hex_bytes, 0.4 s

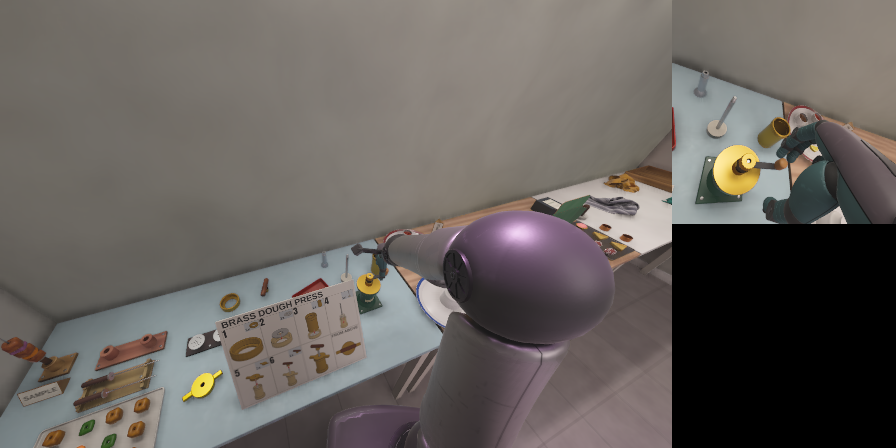R 150 589 483, 0 100 0, 11 0 99, 49, tips 15 14 125, 24 77 125, 6 81 125, -10 40 66, -22 39 60. Base. Camera 825, 0 63 77, 100 0 0

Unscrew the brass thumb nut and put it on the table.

90D9028CE8167FE85EA0F80885E7F37FB7B87FB8007C77F48007FF7E98058067F4800800800
